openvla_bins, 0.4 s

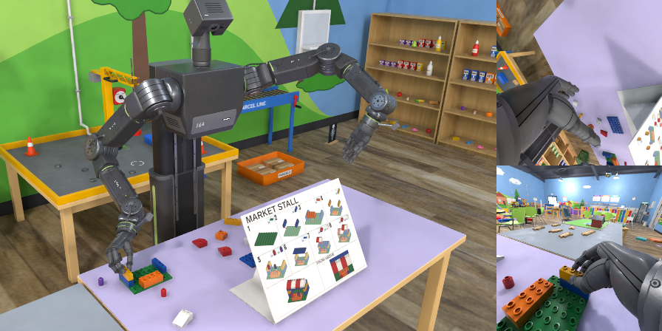R -363 307 1396, 34 91 -23, -62 3 -78, 9, tips 14 29 103, 20 52 105, 3 50 104, -8 34 50, -16 29 50. L 360 -36 1629, -59 75 -30, 1 -37 -93, 81, tips 13 10 103, 18 -89 104, 3 -90 105, -11 -90 102, -24 -88 86. Base. Camera 865, 3 -93 -37

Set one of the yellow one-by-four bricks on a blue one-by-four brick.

128 133 130 128 128 128 0 128 128 128 128 128 128 128 128 128 128 128 128 128 128 128 128 128 128 128 128 128 255 128 128 128 128 128 128 128 128 128 128 128 128 128 128 128 128 128 128
